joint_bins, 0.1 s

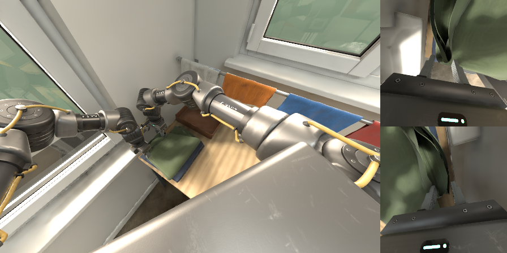R joints 83 -7 -125 48 -59 16 32, 607 -50 69, 1 0 -100, 86 51 0, 36. L joints 88 2 -126 83 -54 2 113, 509 66 66, 0 0 -100, -86 -51 0, 42. Torso joints 797. Base. Head -25 53. Camera 118 -31 725, 55 -26 -79, -42 -91 0

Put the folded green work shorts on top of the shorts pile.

128 127 127 125 128 130 127 83 128 128 128 127 128 129 127 97 128 128 128 128 128 128
